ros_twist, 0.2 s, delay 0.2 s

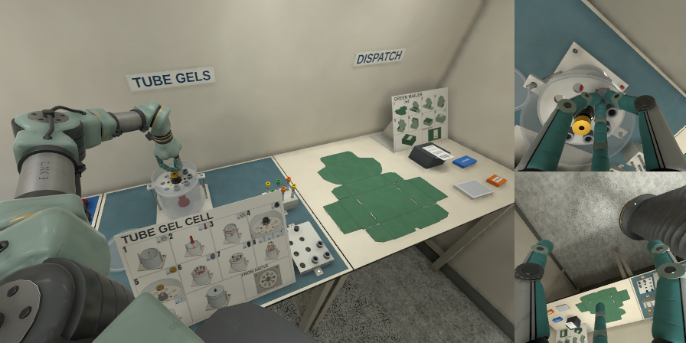R 307 -462 1345, 0 0 -100, 0 100 0, 142, tips 0 -82 147, 71 41 147, -71 41 147. L 458 661 1027, 10 13 -99, 86 48 16, 4, tips 0 16 145, 6 -4 147, -7 -3 146. Base. Head 33 40. Camera 94 44 1550, 64 41 -64, 54 -84 0

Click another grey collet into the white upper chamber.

right_twist: {linear: {x: 0.003, y: 0.003, z: 0.000}, angular: {x: 0.00, y: 0.00, z: 0.00}}
right_gripper: {position: 0.142}
right_thumb: {thumb_x: 0.000, thumb_y: 0.000, thumb_z: 0.000}
right_index: {index_x: 0.000, index_y: 0.000, index_z: 0.000}
right_middle: {middle_x: 0.000, middle_y: 0.000, middle_z: 0.000}
left_twist: {linear: {x: 0.002, y: 0.002, z: -0.003}, angular: {x: 0.00, y: 0.00, z: 0.00}}
left_gripper: {position: 0.000}
left_thumb: {thumb_x: 0.000, thumb_y: -0.008, thumb_z: -0.004}
left_index: {index_x: -0.006, index_y: 0.003, index_z: -0.005}
left_middle: {middle_x: 0.006, middle_y: 0.006, middle_z: -0.005}
cmd_vel: {linear: {x: 0.000, y: 0.000}, angular: {z: 0.00}}
head: {pan: 0.00, tilt: 0.00}
